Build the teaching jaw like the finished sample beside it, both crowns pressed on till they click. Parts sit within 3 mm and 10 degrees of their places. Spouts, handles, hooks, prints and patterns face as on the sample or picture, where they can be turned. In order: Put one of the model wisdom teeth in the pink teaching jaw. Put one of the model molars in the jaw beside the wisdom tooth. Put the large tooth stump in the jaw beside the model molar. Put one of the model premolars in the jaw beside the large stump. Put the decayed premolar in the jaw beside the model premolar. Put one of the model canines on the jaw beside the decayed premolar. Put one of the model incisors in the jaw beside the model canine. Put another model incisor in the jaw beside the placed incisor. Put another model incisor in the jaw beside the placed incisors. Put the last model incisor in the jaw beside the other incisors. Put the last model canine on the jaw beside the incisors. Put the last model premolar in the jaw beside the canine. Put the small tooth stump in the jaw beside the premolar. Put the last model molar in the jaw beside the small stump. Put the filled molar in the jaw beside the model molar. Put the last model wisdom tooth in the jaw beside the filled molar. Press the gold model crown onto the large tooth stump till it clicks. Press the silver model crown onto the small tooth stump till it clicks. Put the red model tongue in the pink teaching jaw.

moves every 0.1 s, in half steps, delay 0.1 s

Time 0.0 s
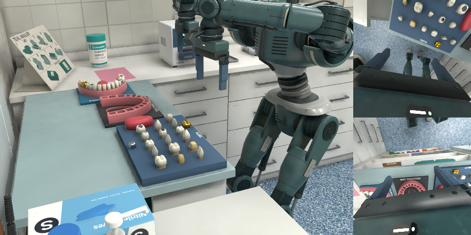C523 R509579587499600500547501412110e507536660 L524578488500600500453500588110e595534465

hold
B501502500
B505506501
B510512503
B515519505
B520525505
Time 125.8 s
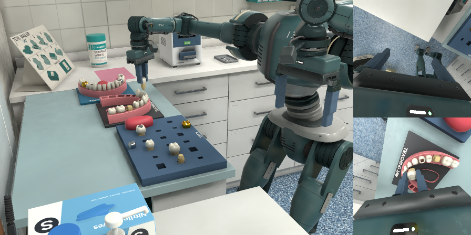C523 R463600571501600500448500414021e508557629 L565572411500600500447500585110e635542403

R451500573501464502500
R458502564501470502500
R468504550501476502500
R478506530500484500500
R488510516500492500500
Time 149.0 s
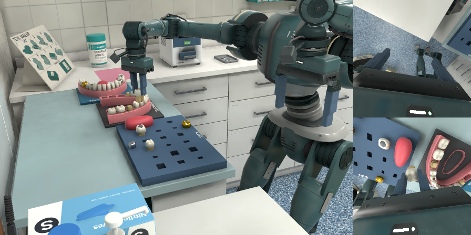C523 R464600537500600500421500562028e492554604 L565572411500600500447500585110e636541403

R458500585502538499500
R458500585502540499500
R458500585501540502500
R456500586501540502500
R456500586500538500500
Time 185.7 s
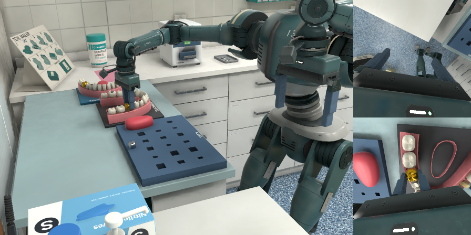C523 R453619550500600500440500580029e495561611 L565572411500600500447500585110e636541403

R498522501
R498528501
R500532500
R498532501
R498534501
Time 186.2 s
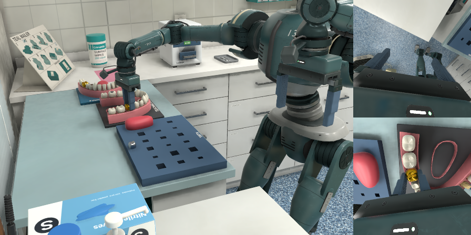C523 R453620550499600500440500580029e495562611 L565572411499600500447500585110e636541403

R499532503
R499526503
R500518500
R500510500
R500504500
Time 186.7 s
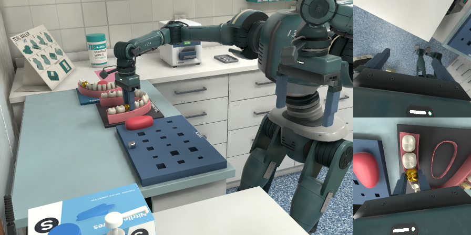C523 R453620550499600500440500580029e495562611 L565572411500600500447500585110e636541403

R500502500
hold
hold
R501502502500502500510
R501502502500502500509
hold
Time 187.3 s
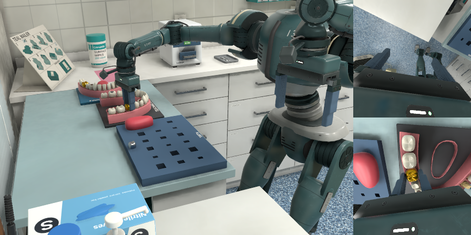C523 R453620550500600500441500581037e495562611 L565572411500600500447500585110e636541403

hold
R499496498
R499490498
R499474498
R500454500
R500446496500502500500
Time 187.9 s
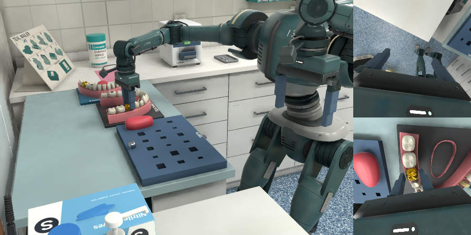C523 R453618550500600500441500581038e495561611 L565572411500600500447500585110e636541403

R501458490500508500500
R503474480500514500500e492486486 Le498500501
R506490469500522500500e491486480
R507498459502530499500e486494471
R508500452502536499500
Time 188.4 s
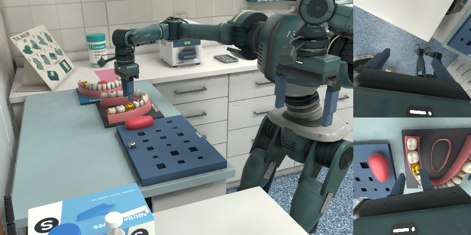C523 R453609546500600500449500586038e494557609 L565572411500600500447500585110e636541403

R508500448499538498500
R509502450500538500500
R509502450500538500500
R509502450500540500500
R508500448500540500500
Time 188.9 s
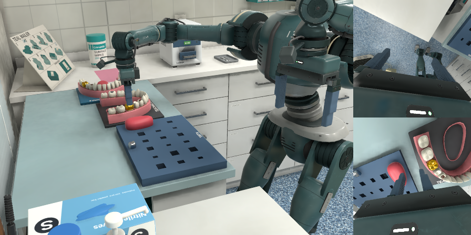C523 R455609533500600500481500598038e490557599 L565572411500600500447500585110e636541403

R508500448500538500500
R506500449500538500500
R509500450500538500500
R509500450500540500500
R508500448500540500500
